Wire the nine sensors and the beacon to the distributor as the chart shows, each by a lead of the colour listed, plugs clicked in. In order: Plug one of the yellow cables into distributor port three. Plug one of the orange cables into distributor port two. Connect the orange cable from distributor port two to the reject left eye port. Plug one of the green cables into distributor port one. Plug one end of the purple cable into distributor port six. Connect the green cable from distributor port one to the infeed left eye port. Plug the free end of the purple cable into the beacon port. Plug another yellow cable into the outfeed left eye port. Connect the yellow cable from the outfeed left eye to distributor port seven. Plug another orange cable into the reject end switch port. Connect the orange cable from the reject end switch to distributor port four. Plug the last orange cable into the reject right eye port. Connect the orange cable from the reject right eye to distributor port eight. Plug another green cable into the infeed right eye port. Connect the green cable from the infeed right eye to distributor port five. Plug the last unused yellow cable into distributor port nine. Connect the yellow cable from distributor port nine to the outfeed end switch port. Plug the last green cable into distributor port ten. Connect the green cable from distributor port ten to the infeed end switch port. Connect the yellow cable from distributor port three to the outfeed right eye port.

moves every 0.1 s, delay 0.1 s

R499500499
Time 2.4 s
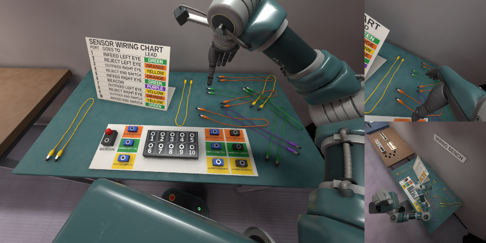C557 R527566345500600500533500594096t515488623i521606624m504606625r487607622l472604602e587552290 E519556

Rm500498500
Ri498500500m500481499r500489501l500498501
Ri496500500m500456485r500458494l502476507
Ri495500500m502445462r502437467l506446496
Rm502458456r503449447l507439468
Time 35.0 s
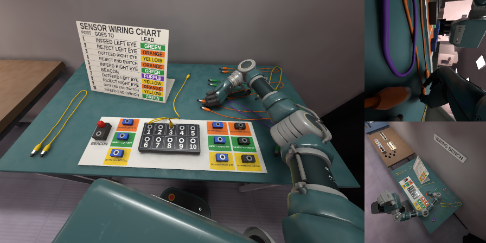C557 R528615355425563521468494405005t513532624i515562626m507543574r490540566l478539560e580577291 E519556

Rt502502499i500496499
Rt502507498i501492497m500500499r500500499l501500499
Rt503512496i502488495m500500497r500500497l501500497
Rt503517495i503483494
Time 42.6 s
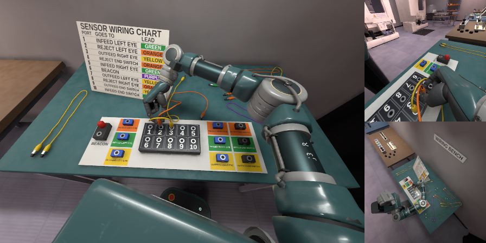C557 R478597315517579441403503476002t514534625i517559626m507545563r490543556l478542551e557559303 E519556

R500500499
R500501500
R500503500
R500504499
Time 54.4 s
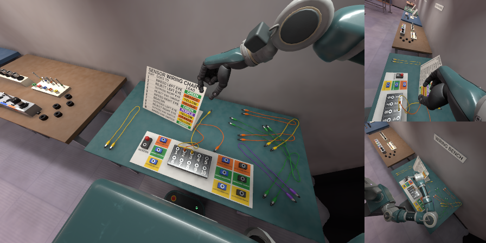C557 R519567320480596482433500574011t515528624i515566625m507543574r490540566l478539560e610529257 E519556

B506500576
B506499573
B506499569
B505500563
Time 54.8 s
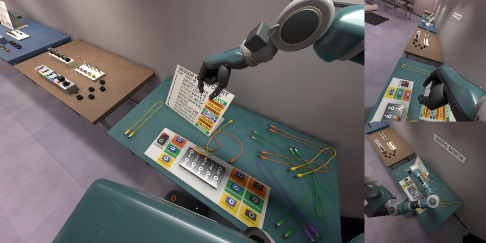C557 R519567320480596482433500574011t515528624i515566625m507543574r490540566l478539560e610529257 E519556

B504500554
B503500545
B503499534
B502499523
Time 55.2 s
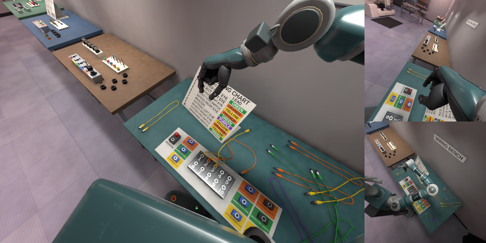C557 R519567320480596482433500574011t515528624i515566625m507543574r490540566l478539560e610529259 E519556

B501500511
hold
hold
hold
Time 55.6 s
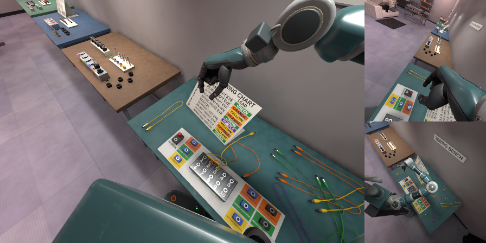C557 R519567320480596482433500574011t515528624i515566625m507543574r490540566l478539560e609529260 E519556

hold
R501499498501507498500
R504499495503514496500
R505501492504520495500
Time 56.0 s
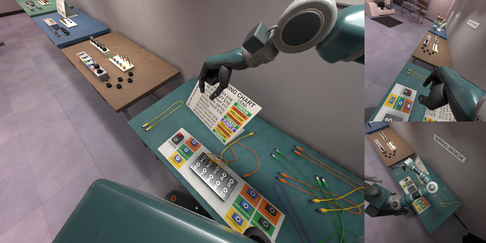C557 R520567319481597485438500579011t515528624i515566625m507543574r490540566l478539560e609528259 E519556

R506503492504524493500
R508505493504525492500
R507506493503526492500e492476493
R507507493502527492500e487475498
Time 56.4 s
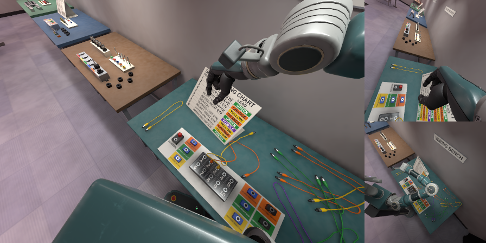C557 R524569317488599496469500595011t515528624i515566625m507543574r490540566l478539560e609519254 E519556

R508507493501527491500e484476504
R508508493500526491500e480477509
R508509493500526491500
R508510493499527491500
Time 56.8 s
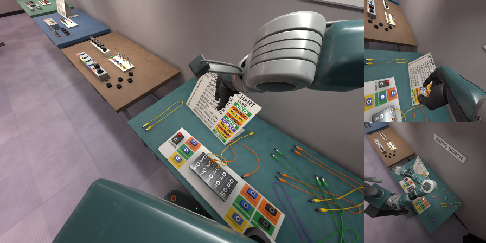C557 R529572315500600500509500600011t515528624i515566625m507543574r490540566l478539560e602509255 E519556

R508510493497527491500
R509510493496527491500
R510511493495526492500e472487518
R510512493495526493500
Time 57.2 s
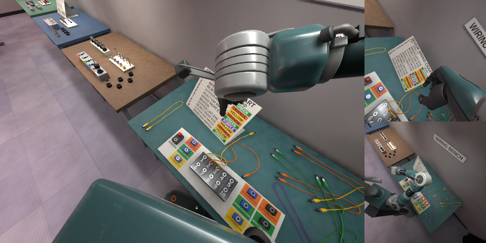C557 R534577311512599494548500588011t515528624i515566625m507543574r490540566l478539560e591501263 E519556

R510512493494527493500
R511513494493527493500
R511514494493526494500
R512514494493526495500
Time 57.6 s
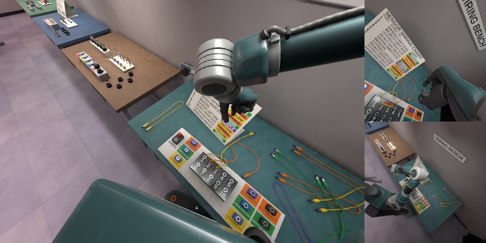C557 R540583308516596479578500562011t515528624i515566625m507543574r490540566l478539560e581499271 E519556

R513515493492526495500
R514516493492526496500e495511513
R514517493492526497500e499512511
R515517492491526498500
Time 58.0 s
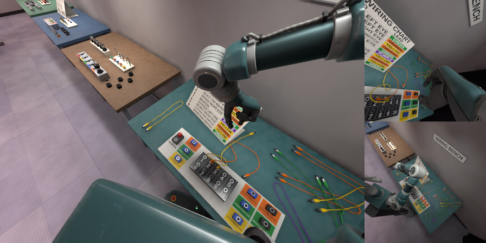C557 R546589305510592463596500526011t515528624i515566625m507543574r490540566l478539560e577503277 E519556

R515519492491526499500
R517521492491526500500
R518523491492526501500
R519525489492526502500
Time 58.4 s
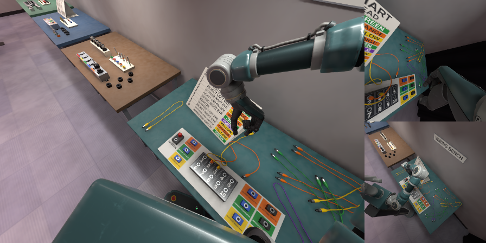C557 R553598301493586450599500487011t515528624i515566625m507543574r490540566l478539560e581511281 E519556

R521527488492526502500
R522530488492526503500
R523533487492526504500
R525538486493526505500e527532489
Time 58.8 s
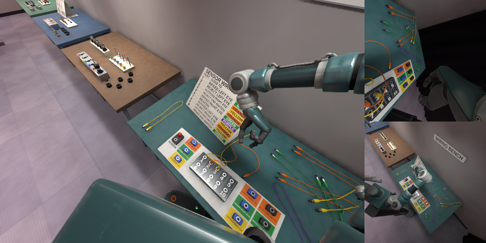C557 R562610296468579447586500449011t515528624i515566625m507543574r490540566l478539560e591522280 E519556

R527543485494526505500e531540483
R528548483495525506500e534552478
R529551482496523506500e531554474
R528552482497520505500e523551476
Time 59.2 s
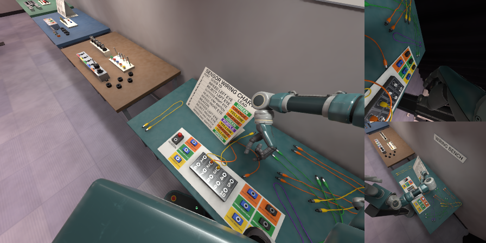C557 R573630289443570457560500420011t515528624i515566625m507543574r490540566l478539560e604540272 E519556

R526553483497518504500e515548478
R523553485498515504500e507544485
R520551487499512503500e502544488
R515545490500508502500
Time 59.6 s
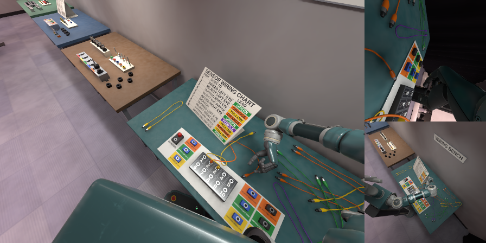C557 R584653283429564470538500408011t515528624i515566625m507543574r490540566l478539560e611561264 E519556

R511539492500505501500
R506530496500503500500
R502522497
R500512498
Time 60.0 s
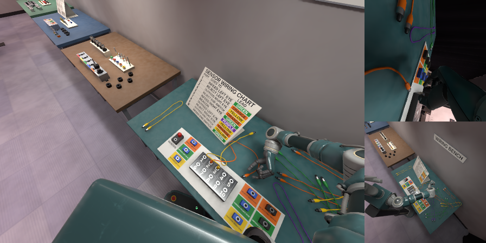C557 R588669281425562475531499405011t515528624i515566625m507543574r490540566l478539560e608575263 E519556

hold
hold
hold
hold
hold
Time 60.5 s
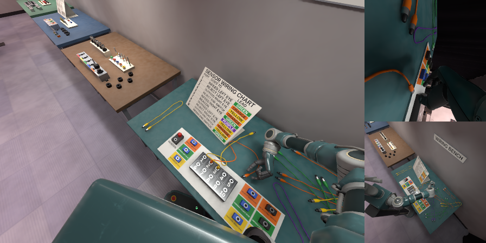C557 R589671281426562475531500405011t515528624i515566625m507543574r490540566l478539560e608577263 E519556

R498498500
hold
R498499500
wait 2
R498512499497500499500
R498524499495500498500
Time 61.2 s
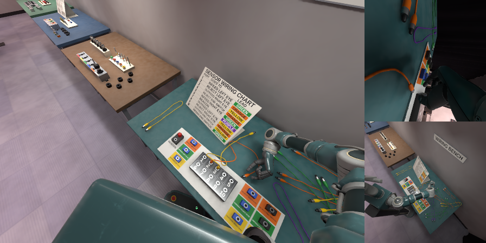C557 R588670281426562475531500405011t515528624i515566625m507543574r490540566l478539560e608577263 E519556

R498525500496500499500
R499519500498500499500
R499510499
hold
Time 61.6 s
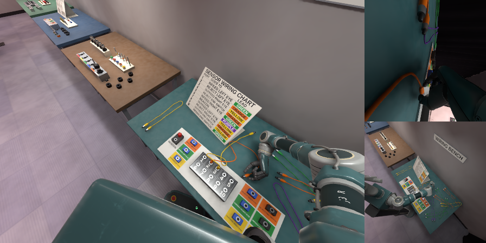C557 R589680281427562472531493405011t515528624i515566625m507543574r490540566l478539560e600588267 E519556

Rt503500500
Rt504500500
R498501499t504503500i500499500
Rt503505500i500497500
hold
Rt503505500i500496500
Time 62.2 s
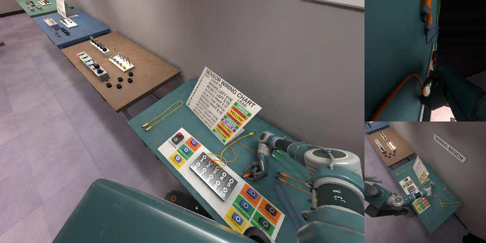C557 R589681281427562472531494405010t512529624i515566625m507543574r490540566l478539560e599589268 E519556

Rt503505500i501495500
hold
Rt503505500i501494500
Rt503505500i501493500
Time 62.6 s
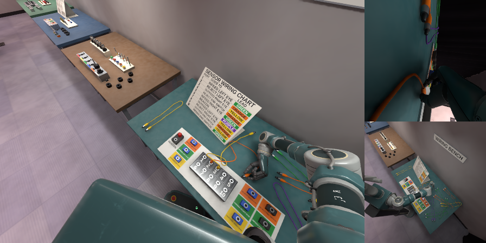C557 R589681281427562471531493405005t512533624i515563626m507543574r490540566l478539560e599589268 E519556

Ri501492499
R498501499t502503499i501494498
R498500499t503507497i502490496m500500499r500500499l501500499
Rt503512496i502485495m500500497r500500497l501500497
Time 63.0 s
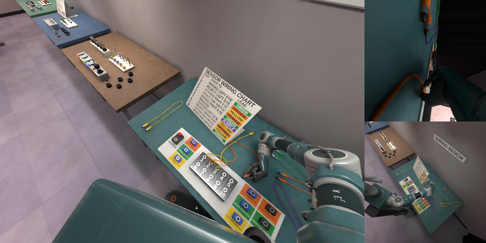C557 R589681281427562471531493405002t513535625i515561627m507543574r490540566l478539560e599589268 E519556

Rt503514495i502485495
Rm500500497r500500497
Rt503513496m500500497r500500497l501500498
Rm500500497l501500498
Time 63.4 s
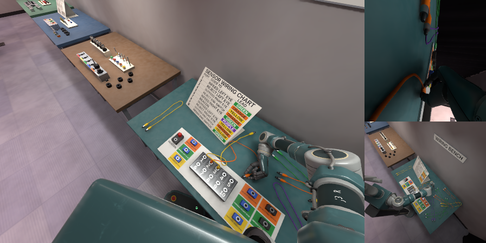C557 R589681281427562471531493405001t513536624i515560626m507544571r490540563l479539557e599588268 E519556

Rm500500497r500500497l500500498
Rm500500497r500500497l500500498
Rt503516495i503483494m500500497l500500498
Rt504524490i505475489m500500497r500501498l500501498
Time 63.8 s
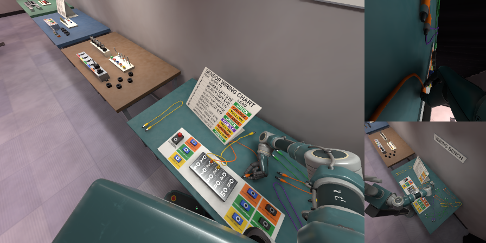C557 R589681281427562471531493405001t513536624i515560626m507544567r490540560l479540554e599588268 E519556

R498498500t504526489i505473488l500501498
R497489501m500501498r500501499
R496477502501501500500t504523491i505476490r499501499l500501499e513479497
R493465505502503501500t503515495i502484494m500501498r499501498l500501499e518470494
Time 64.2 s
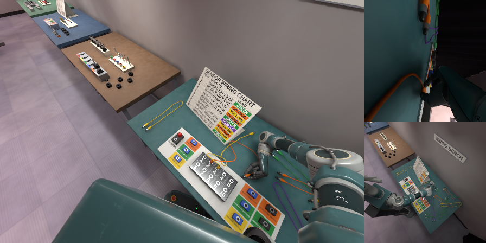C557 R588679281427562471531493405000t513536624i516559626m507544564r490541558l479541552e601587267 E519556

R488457508503504501500t503513496i502486495e519466492
R484454512504503501500t503516495i503483494r500501499e517468490
R480456515504503500500t504519493i504481492r500502499e513472490
R477458517505503499500t504522491i504478491e509474495
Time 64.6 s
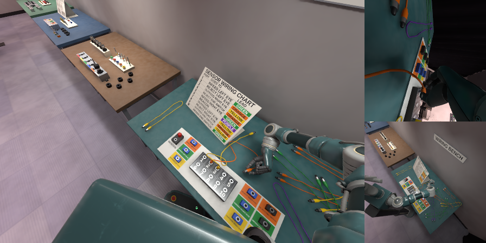C557 R584662285425563478527498404002t513535624i516559626m507545562r490542556l478541551e609572264 E519556

R474460519506501499500t504524490i504476489r500501500
R472463521507499498500t504527489i503474488
R470465522508497497500t504524490i504477490
R467467523510494496500t504516495i503485495
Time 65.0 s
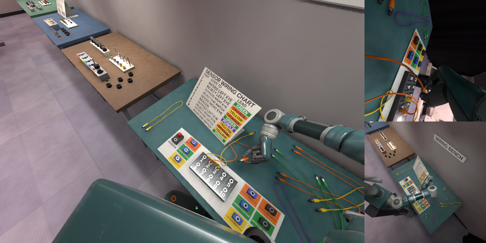C557 R573645294427566485526506404001t513536624i516559625m507545562r490543556l478542551e612561262 E519556

R466470524511491495500t504512496i502488496
R465474524513488494500e487478520
R465478524514485494500
R467483522514484495500t502513496
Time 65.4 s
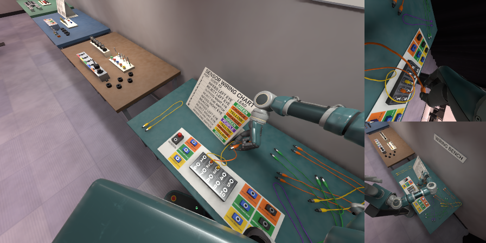C557 R560633305434574488539520410002t514535624i517560626m507545562r490543556l478542551e608551268 E519556

R470487519515484496500
R473490517515483497500
R474491516514483498500
R475493515514483498500
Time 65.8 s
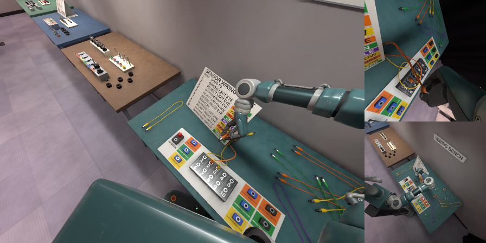C557 R548627314442581489561534429002t514535624i517560626m507545562r490543556l478542551e602545276 E519556

R476494515515482499500e487489511
R477496513514482500500
R479497512514482501500
R480498512513482502500
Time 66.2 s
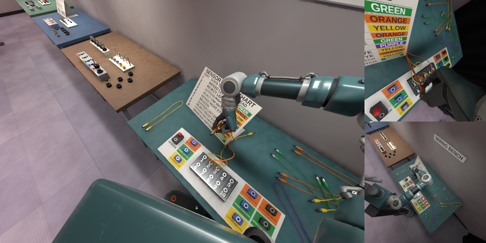C557 R538624321446584491578546456002t514535624i517560626m507545562r490543556l478542551e596540282 E519556

R480498512513482503500
R480499512513482504500
R481500511513482504500
R482500510513482504500t502514495i501486495e499500501
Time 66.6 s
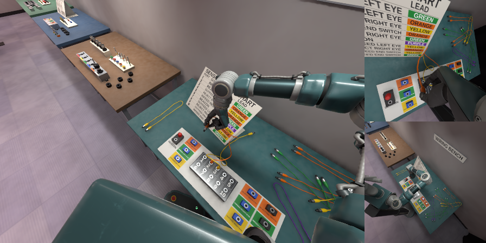C557 R529624327445583493583555489002t514535624i517560626m507545562r490543556l478542551e594540284 E519556

R482500510512482505500e499500501
R483501510512482506500t503517494i502483494e501505500
R484503510512482506500t502514495i502486495
R484503509512482506500
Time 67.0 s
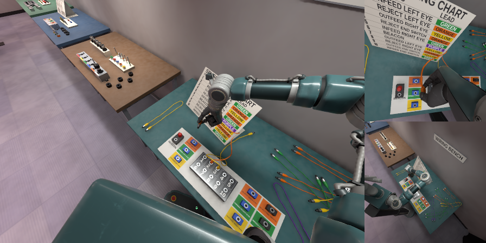C557 R522624332440580492577560522002t514535624i516559626m507545562r490543556l478542551e593541284 E519556

R484503509511482507500t502513496i502487496
R485503509511482507500t502515495i502484495
R486504508512482508500t502514495i502486495
R486506507513482508500t502516494i503483493
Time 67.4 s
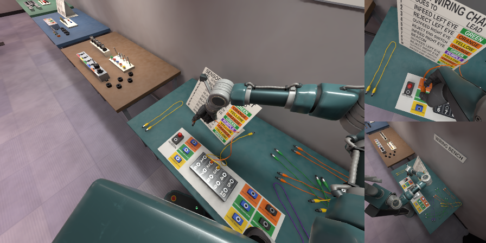C557 R515626336436575487560560552002t514536624i515560626m507545562r490543556l478542551e595546284 E519556

R487508506513484508500t502514496i503485495
R490511503515487507500t502516495i503483494e508516494
R494513499518491506500t503519493i504480492
R500515491518499502500t503521492i504476490e516529482
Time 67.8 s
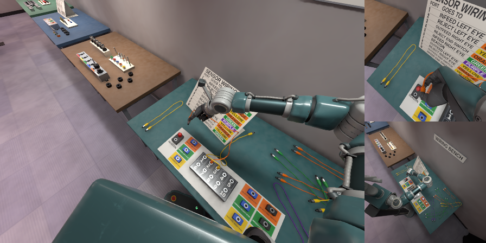C557 R510629339431571485538553576001t514536624i516560626m507545562r490543556l478542551e598553281 E519556

R505516486517507499500t503525490i504473488e517547474
R509516484515513497500t504526489i504472487e513551472
R512516484513517495500
R512516485511520493500
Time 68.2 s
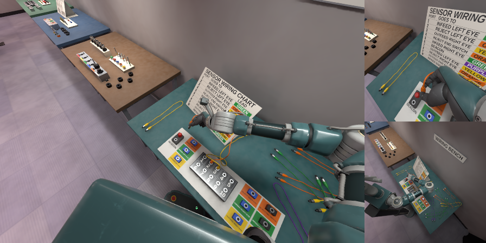C557 R513637335431572507543532584001t514536624i516559626m507545562r490543556l478542551e604571272 E519556

R511517485510521493500
R511518485508520492500e490531494
R511519485507520491500e486533495
R511523486506520491500e483542488
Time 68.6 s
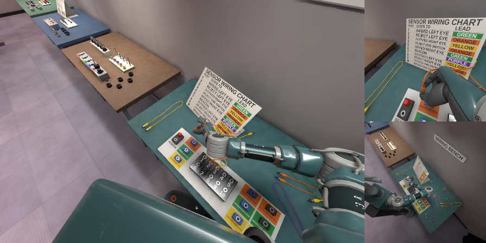C557 R519644329446576536569515571001t514536624i516559626m507545562r490543556l478542551e602586266 E519556

R510527487505518492500e481546482
R507526490503513494500e483539481
R503523494501508496500e487529482
R501515497t503521492i504478491e492516488
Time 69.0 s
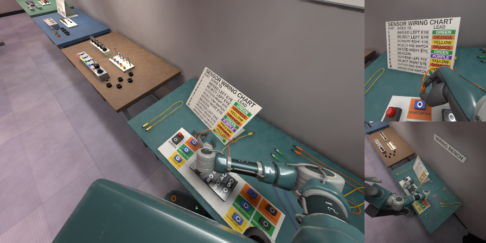C557 R524654325465577553585502553001t514536624i516559626m507545562r490543556l478542551e595603260 E519556

Rt502513496i502485495r500500499
R499501500t502512496i502486495
hold
hold
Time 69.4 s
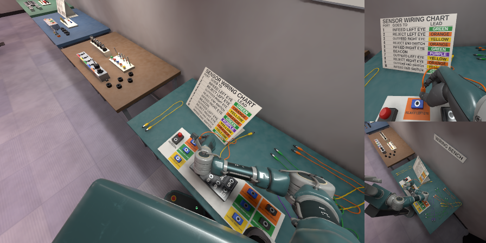C557 R525658324468578554586501550002t514536624i515560626m507545562r490543556l478542551e593608257 E519556

hold
R494501500501502498500
R488503502502503497500
R484504503502503496500
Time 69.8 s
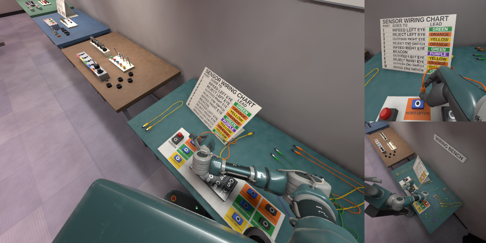C557 R523659325470578555587499549002t514535624i516560626m507545562r490543555l478542551e592609257 E519556

R485505502502503496500e481514503
R490508501e485515495
R494512500
R497512500500501500500
